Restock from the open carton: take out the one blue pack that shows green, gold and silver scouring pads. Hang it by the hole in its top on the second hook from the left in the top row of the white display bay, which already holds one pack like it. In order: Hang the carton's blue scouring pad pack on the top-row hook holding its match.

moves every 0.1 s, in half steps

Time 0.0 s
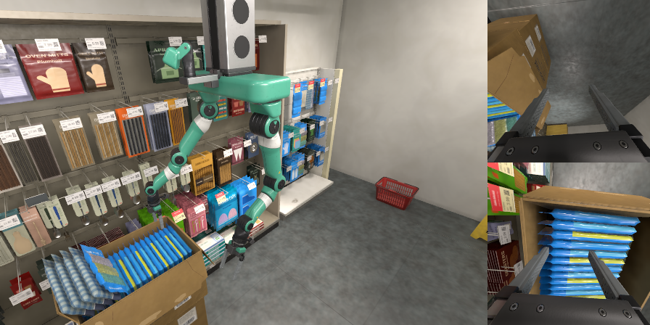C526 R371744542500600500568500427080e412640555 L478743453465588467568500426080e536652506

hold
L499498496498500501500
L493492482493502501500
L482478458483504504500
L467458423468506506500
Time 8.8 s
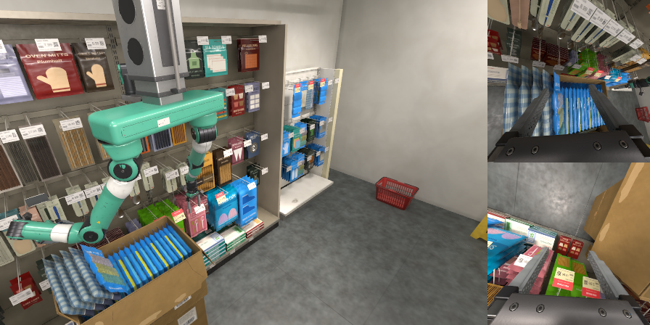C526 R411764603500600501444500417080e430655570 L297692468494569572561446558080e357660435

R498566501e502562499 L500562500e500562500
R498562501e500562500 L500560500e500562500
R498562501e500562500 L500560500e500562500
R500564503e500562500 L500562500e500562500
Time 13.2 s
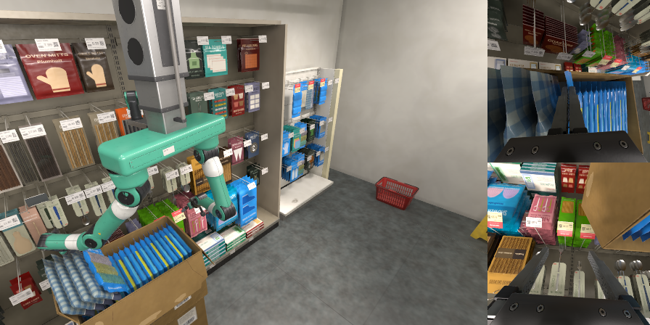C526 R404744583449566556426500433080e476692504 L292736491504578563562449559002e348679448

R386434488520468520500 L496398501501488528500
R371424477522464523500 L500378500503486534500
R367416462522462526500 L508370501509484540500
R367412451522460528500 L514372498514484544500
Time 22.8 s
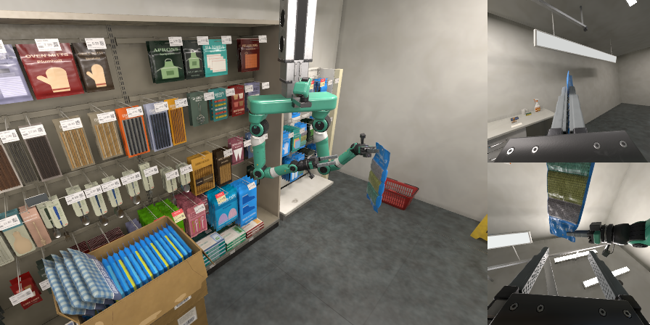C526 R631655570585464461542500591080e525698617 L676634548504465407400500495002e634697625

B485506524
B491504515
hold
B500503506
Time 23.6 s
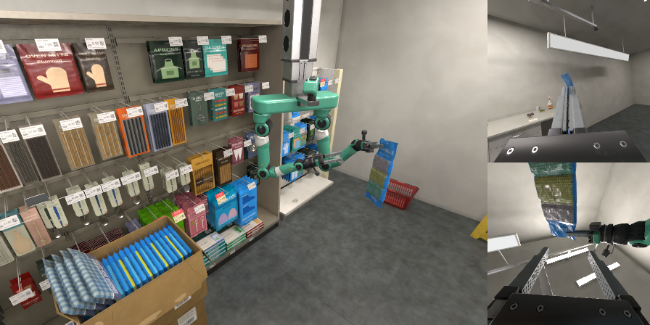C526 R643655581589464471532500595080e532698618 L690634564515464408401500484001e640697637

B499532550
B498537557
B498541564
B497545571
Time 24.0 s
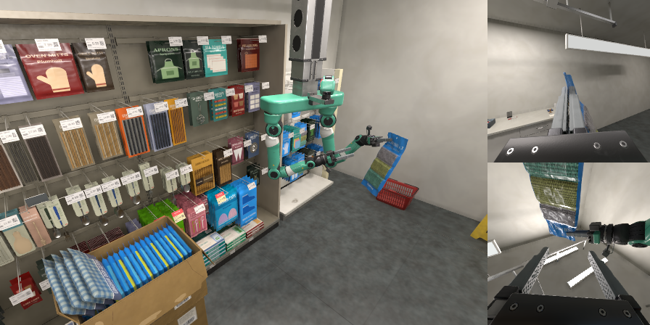C526 R665655597592464485516500599080e548698615 L714634588529464411405500468001e651697651

B497548577
B497552581
B497554584
B496556587
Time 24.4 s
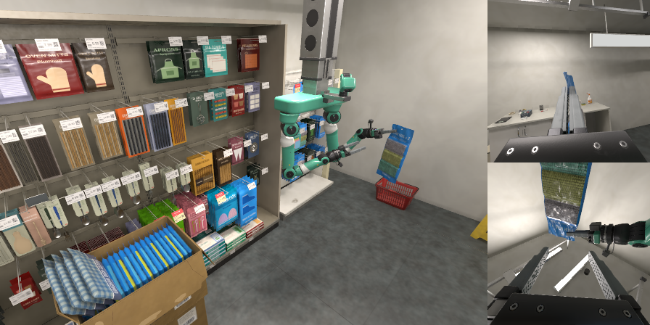C526 R690655624593464507493500600080e572698615 L740634626549464420415500448002e664697673

B495556589
B495557590
B496556589
B496556588
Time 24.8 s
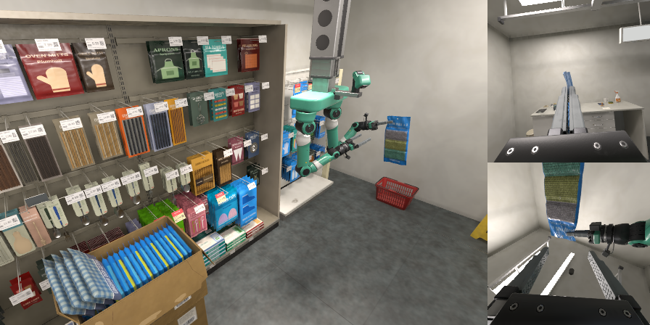C526 R709655660588464529468500595080e597698622 L757634674567464435430500428002e673697701

B496554586
B497553583
B497550578
B497546573
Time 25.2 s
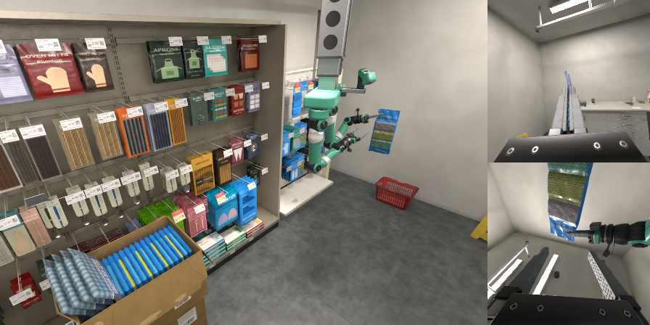C526 R719655695579464549448500585080e618698634 L763634721580464452448500414002e674697728

B497542567
B498538560
B499534552
B499529545
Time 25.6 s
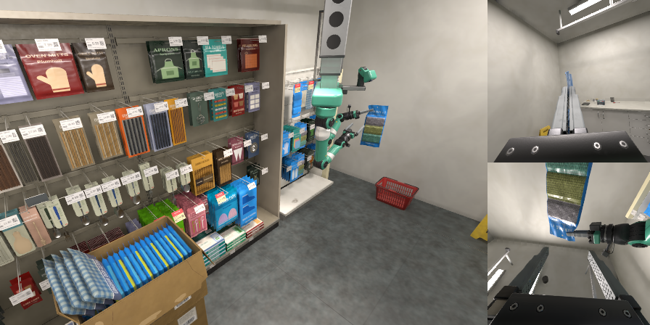C526 R721655722570464561435500576080e632698645 L759634754587465465463500407002e671697747

B500523537
B500517528
B500511518
hold
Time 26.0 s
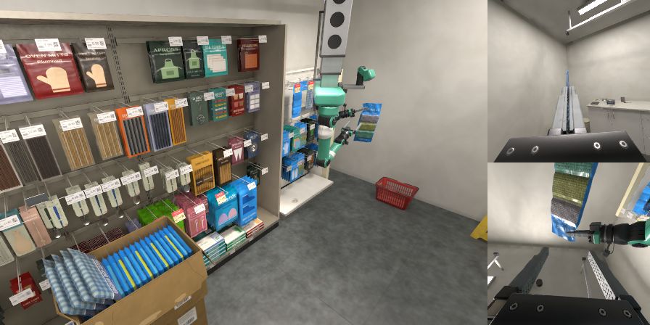C526 R720655734566464566429500571080e638698652 L756634768589464472470500405002e668697757

hold
hold
B500500501
B501501502
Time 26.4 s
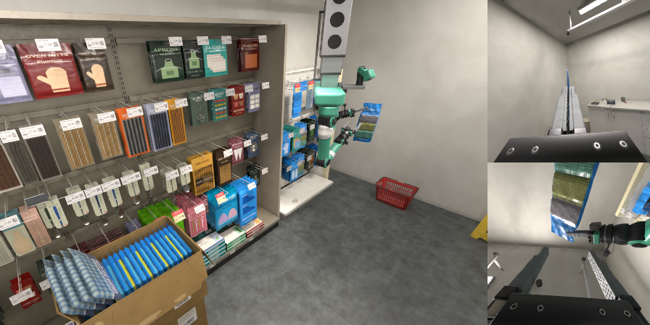C526 R720655733566464566429500571080e638698652 L756634768589464472470500405001e668697757

B503502506
B508504513
B513506523
B519509532
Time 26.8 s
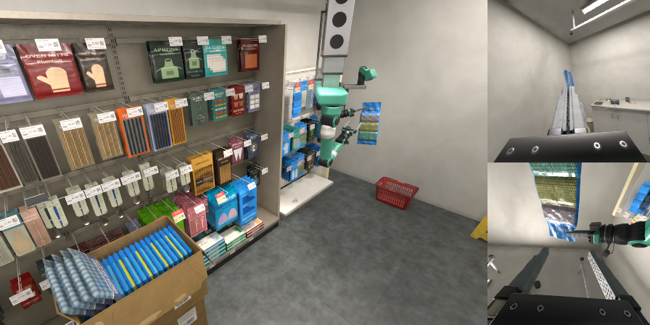C526 R722655737563464569426500568080e643698652 L757634774590464476474500403001e669697758

B523512541
B528514549
B532516557
B536518564
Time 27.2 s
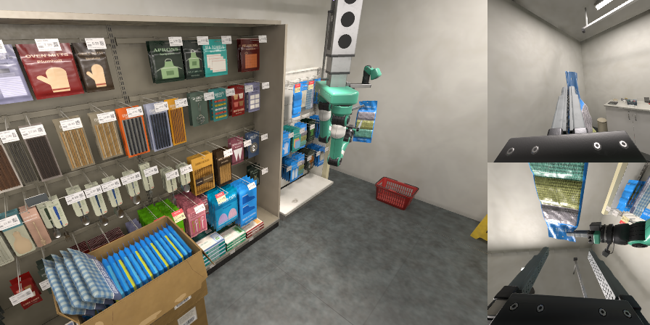C526 R728655751553464577418500557080e660698655 L758634792593465489488500401002e672697764

B540520570
B543522576
B545524580
B547525584
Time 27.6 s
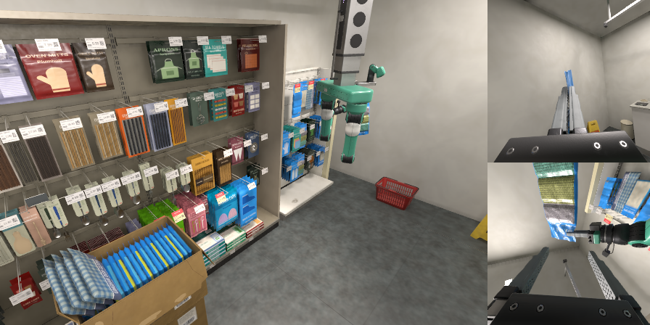C526 R734655773535464586407500538080e687698664 L754634819593464509509500400001e676697773

B548526586
B549527589
B550527590
B550527590
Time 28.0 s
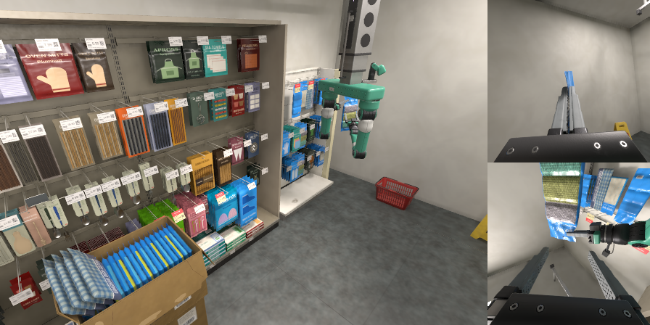C526 R735655799513464592401500514080e715698682 L743634849588464531533500406001e679697785

B549526588
B548526586
B546525583
B545524580
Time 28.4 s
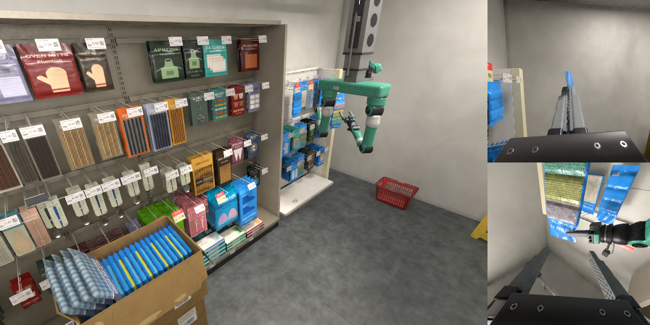C526 R729655824490464593401500490080e738698706 L725634874578464551555500416002e678697797

B542522575
B539520569
B535518563
B531516556
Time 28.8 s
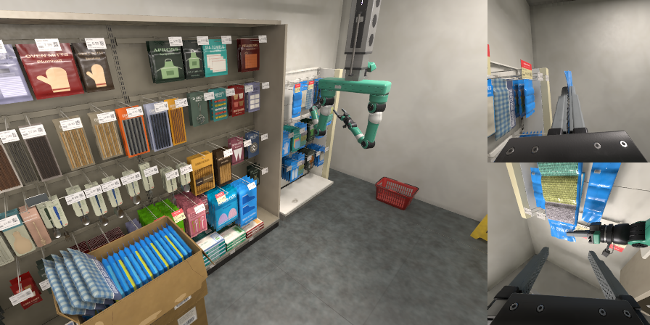C526 R720655842473464589404500471080e752698729 L707634891567464565570500428002e675697807

B527513548
B523511540
B518508532
B513506523
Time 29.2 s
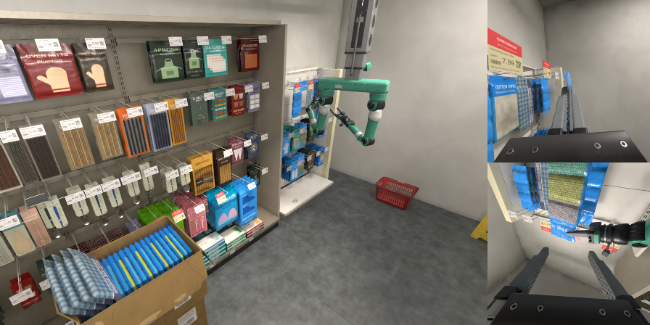C526 R714655852464464586408500461080e758698744 L695634899560464572577500436002e673697812

B507503513
hold
hold
hold
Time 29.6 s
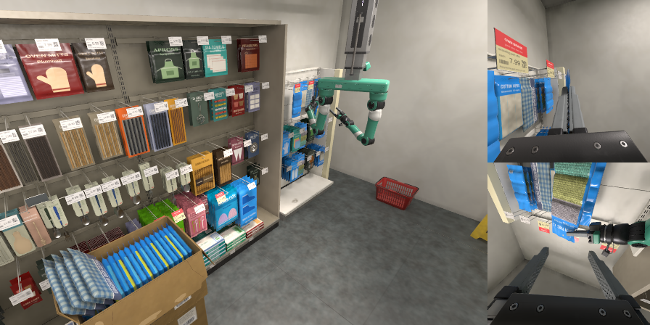C526 R713655853462464585408500460080e759698747 L694634899559464573578500437001e672697813

hold
hold
hold
hold
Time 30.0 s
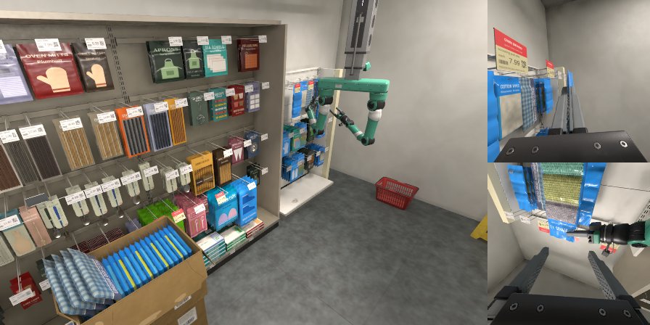C526 R713655853462464585408500460080e759698747 L694634899559464573578500437002e672697813

hold
hold
hold
L495502504
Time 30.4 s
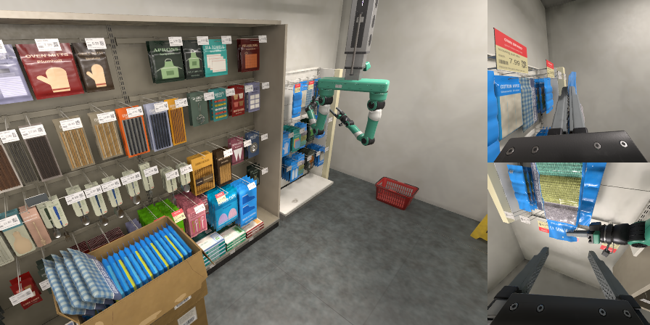C526 R713655853462464585408500460080e759698747 L694634899559464573578500437002e672697813

L488504508502502499500
L479506516502506499500
L472510519503508497500
L463514527503510497500
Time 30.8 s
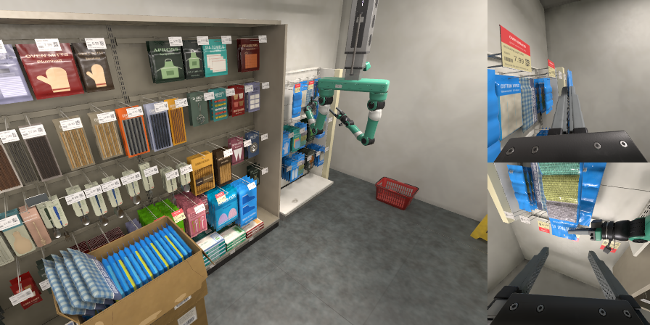C526 R713655853462464585408500460080e759698747 L691635901561463571576500435002e671697814

L455516531503512495500
L446518539503514495500
L439518545503514495500
L431518555505514496500
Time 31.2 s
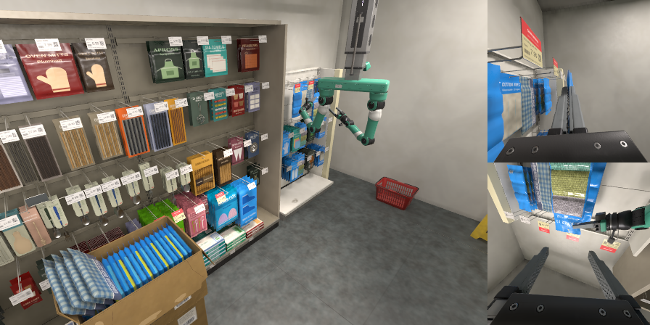C526 R713655853462464585408500460080e759698747 L682638907565460565571499429002e666695820

L426516559505514496500
L428510557505512496500
L434502552503510497500
L443494547503508497500
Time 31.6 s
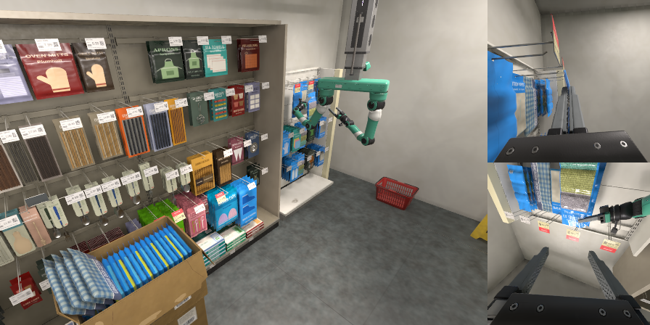C526 R713655853462464585408500460080e759698747 L671640916569458559565500424002e658689831

L452486542502506499500
L462480536500504497500
L470476529
L480474523
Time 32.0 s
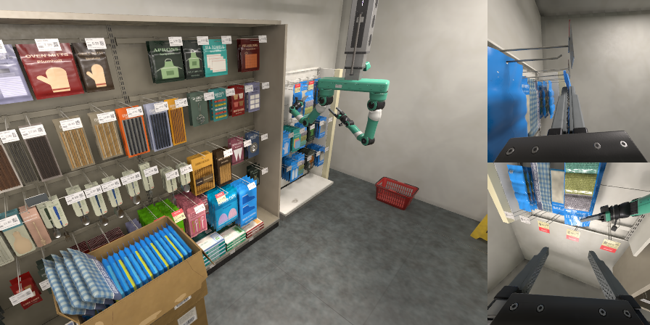C526 R713655853462464585408500460080e759698747 L665637922570457557563500423002e652684838

L486474515500500500500
L494476508
L498478501
L500482500
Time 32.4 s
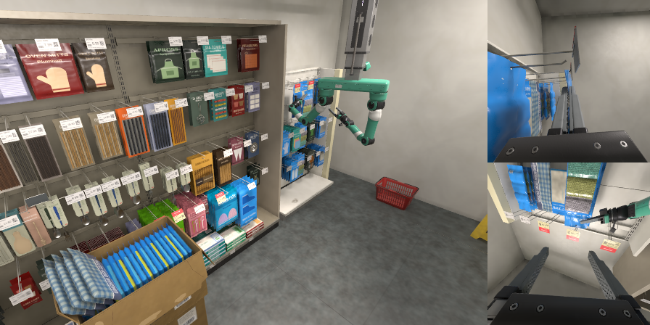C526 R713655853462464585408500460080e759698747 L664633923570457557563500423002e650681840

L502486499
hold
hold
hold
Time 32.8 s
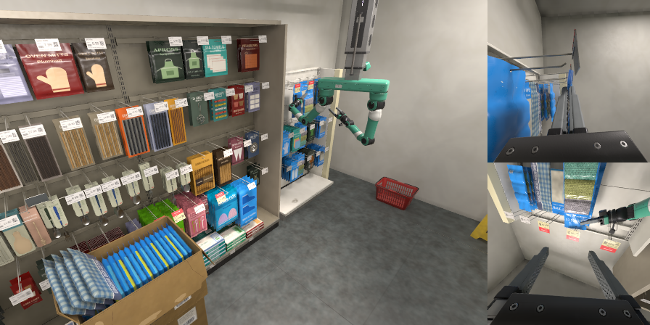C526 R713655853462464585408500460080e759698747 L664632923570457557563500423002e650681840

hold
hold
hold
hold
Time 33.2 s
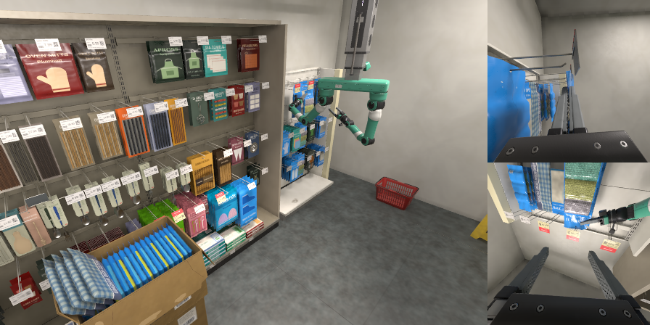C526 R713655853462464585408500460080e759698747 L664632923570457557563500423001e650681840

hold
hold
hold
hold
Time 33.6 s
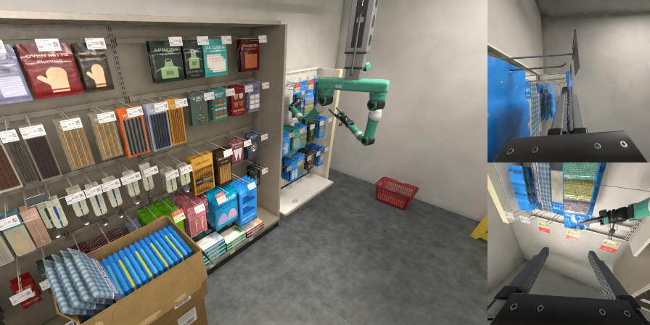C526 R713655853462464585408500460080e759698747 L664632923570457557563500423002e650681840

hold
hold
hold
hold
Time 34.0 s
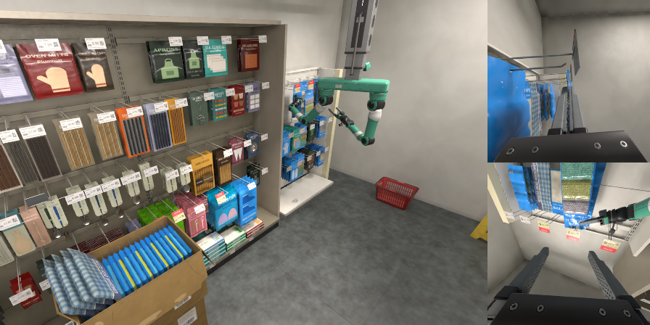C526 R713655853462464585408500460080e759698747 L664632923570457557563500423002e650681840

hold
hold
hold
hold
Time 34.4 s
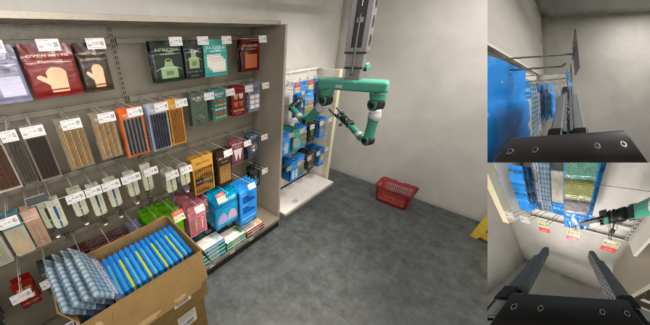C526 R713655853462464585408500460080e759698747 L664632923570457557563500423002e650681840

hold
hold
hold
hold
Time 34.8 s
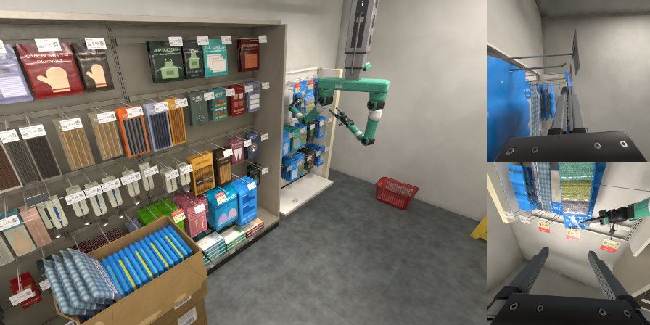C526 R713655853462464585408500460080e759698747 L664632923570457557563500423002e650681840

hold
hold
hold
hold
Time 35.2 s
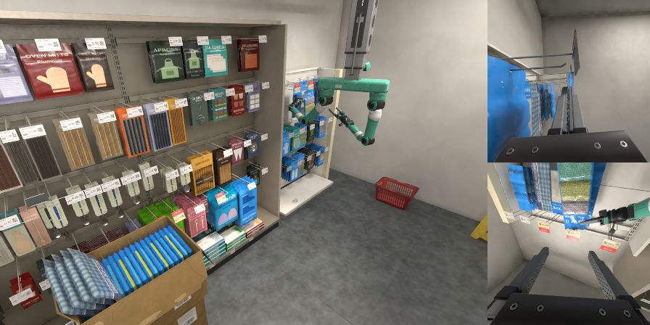C526 R713655853462464585408500460080e759698747 L664632923570457557563500423002e650681840

hold
hold
hold
hold
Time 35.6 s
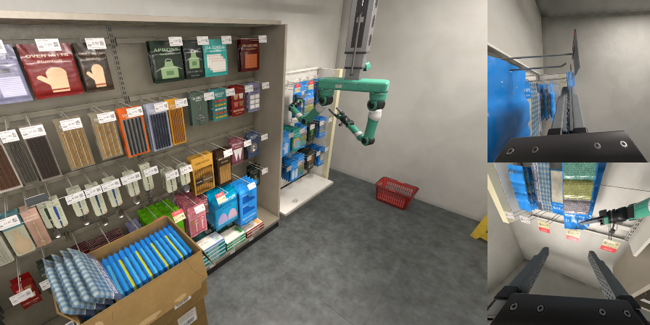C526 R713655853462464585408500460080e759698747 L664632923570457557563500423002e650681840

hold
hold
hold
hold
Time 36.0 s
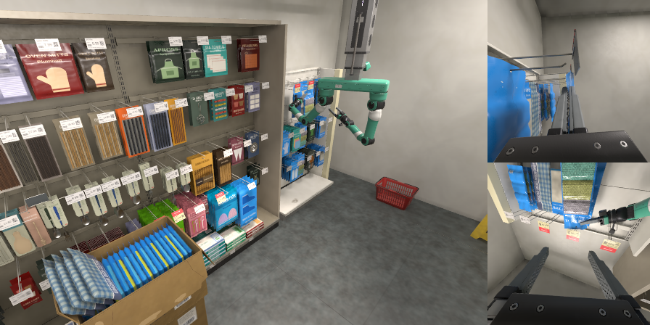C526 R713655853462464585408500460080e759698747 L664632923570457557563500423002e650681840

hold
hold
hold
hold
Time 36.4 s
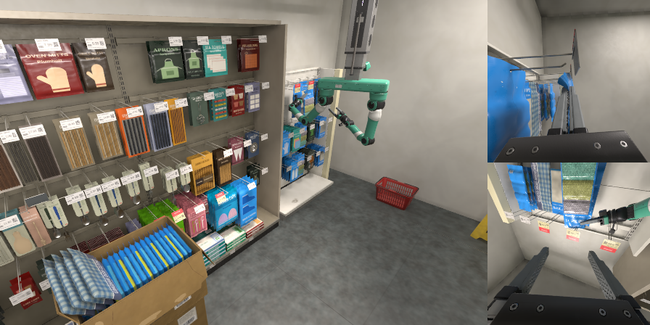C526 R713655853462464585408500460080e759698747 L664632923570457557563500423002e650681840

hold
hold
hold
hold
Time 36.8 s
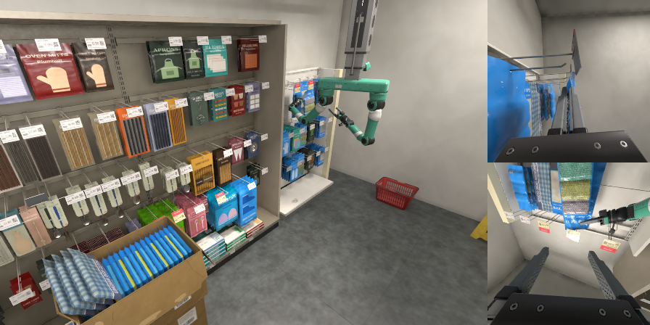C526 R713655853462464585408500460080e759698747 L664632923570457557563500423002e650681840

hold
hold
hold
hold
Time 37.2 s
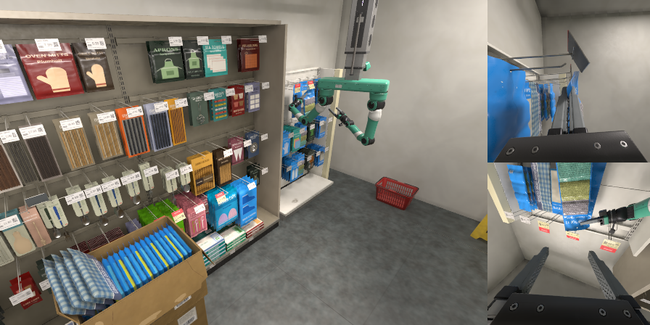C526 R713655853462464585408500460080e759698747 L664632923570457557563500423001e650681840

hold
hold
hold
hold
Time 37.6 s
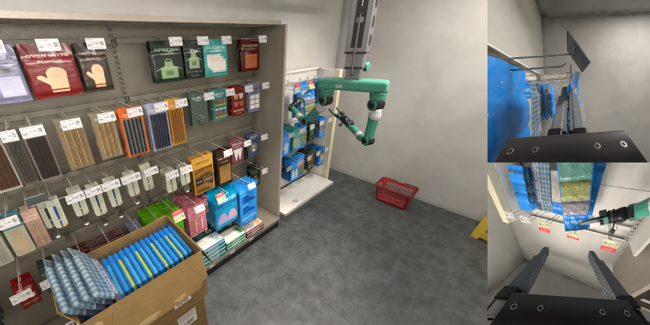C526 R713655853462464585408500460080e759698747 L664632923570457557563500423002e650681840

hold
hold
hold
hold
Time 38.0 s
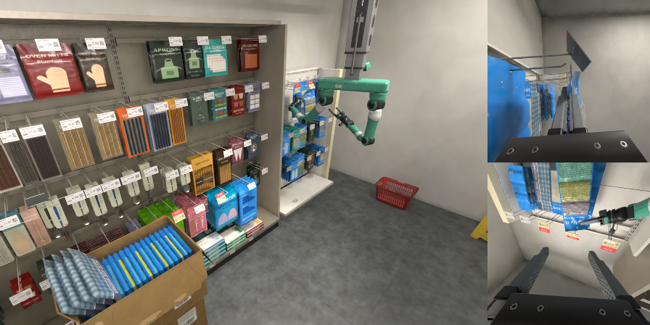C526 R713655853462464585408500460080e759698747 L664632923570457557563500423002e650681840

hold
hold
hold
hold
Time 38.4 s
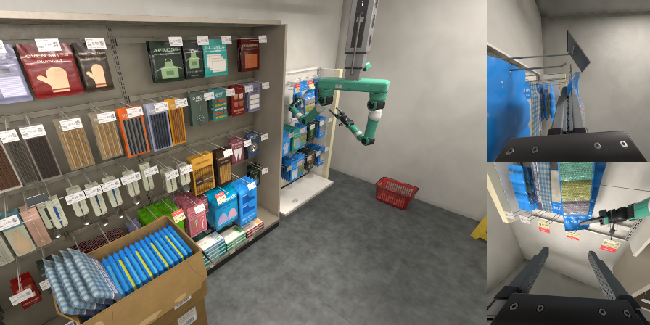C526 R713655853462464585408500460080e759698747 L664632923570457557563500423001e650681840

hold
hold
hold
hold
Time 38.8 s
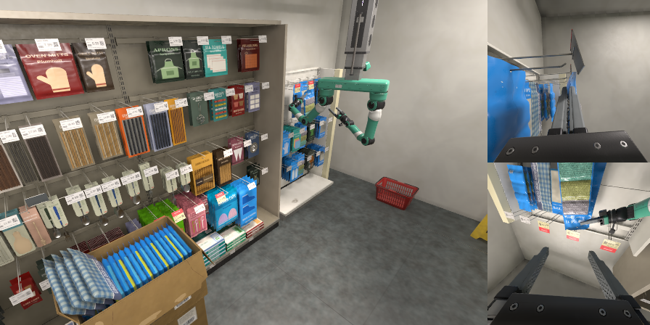C526 R713655853462464585408500460080e759698747 L664632923570457557563500423002e650681840

hold
hold
hold
hold
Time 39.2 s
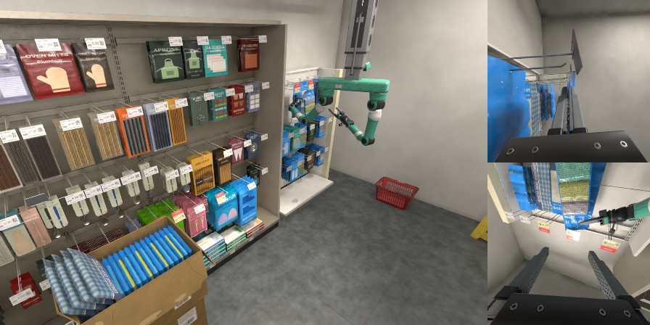C526 R713655853462464585408500460080e759698747 L664632923570457557563500423002e650681840

hold
hold
hold
hold
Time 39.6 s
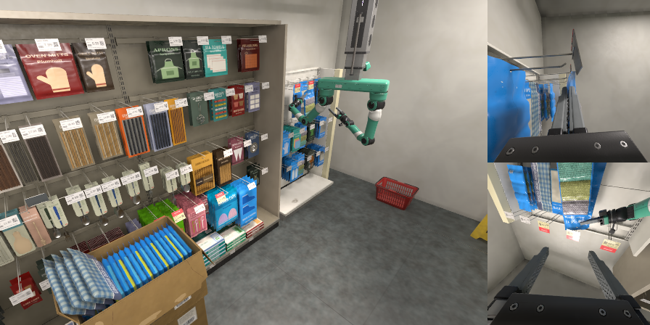C526 R713655853462464585408500460080e759698747 L664632923570457557563500423001e650681840

hold
hold
hold
hold
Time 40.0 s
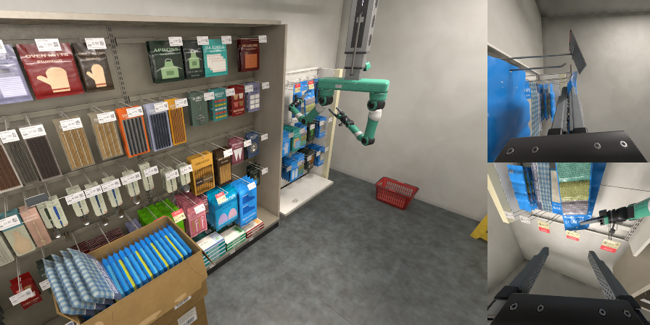C526 R713655853462464585408500460080e759698747 L664632923570457557563500423002e650681840

hold
hold
hold
hold
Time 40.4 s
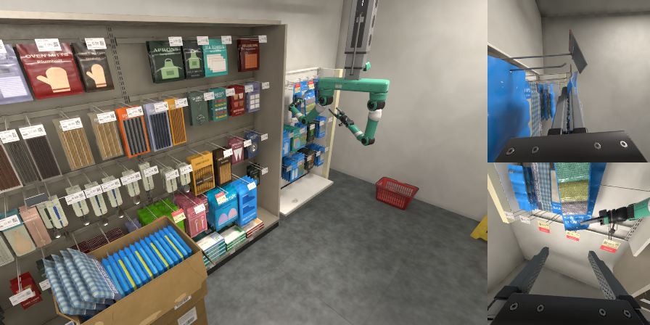C526 R713655853462464585408500460080e759698747 L664632923570457557563500423001e650681840

hold
hold
hold
hold
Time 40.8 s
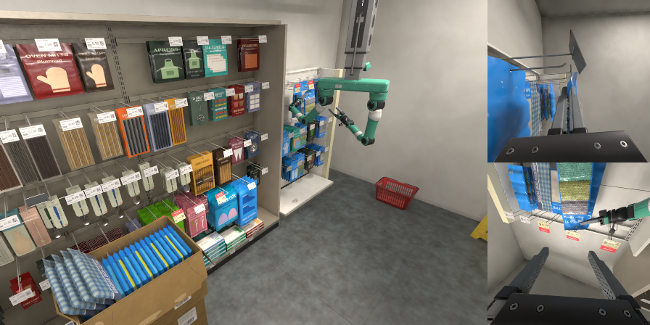C526 R713655853462464585408500460080e759698747 L664632923570457557563500423001e650681840

hold
hold
hold
hold
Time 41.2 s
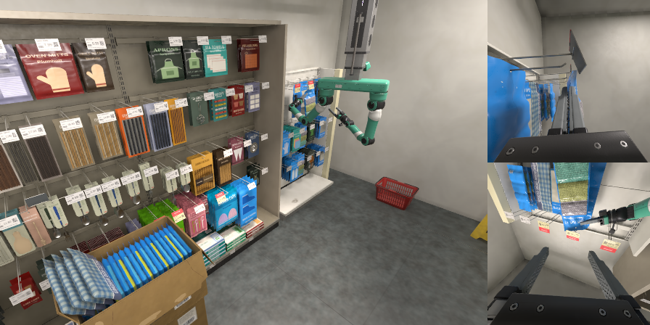C526 R713655853462464585408500460080e759698747 L664632923570457557563500423001e650681840

hold
hold
hold
hold
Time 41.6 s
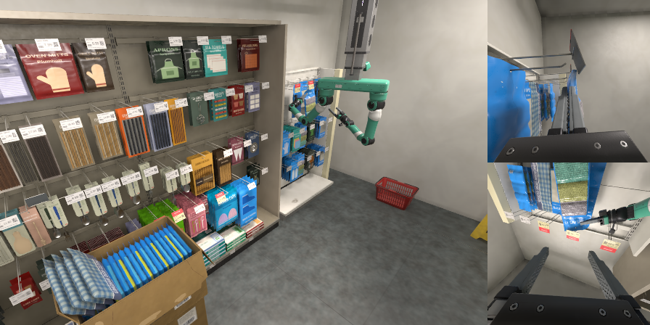C526 R713655853462464585408500460080e759698747 L664632923570457557563500423001e650681840

hold
hold
hold
hold
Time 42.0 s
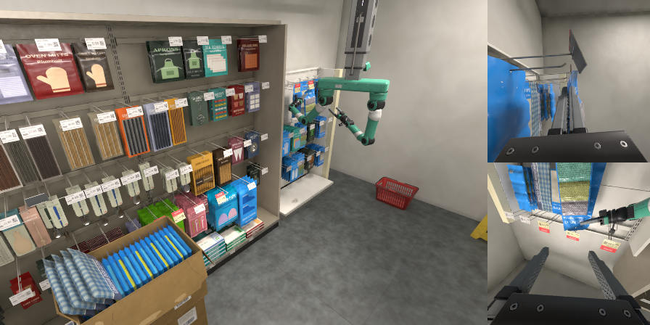C526 R713655853462464585408500460080e759698747 L664632923570457557563500423001e650681840

hold
hold
hold
hold
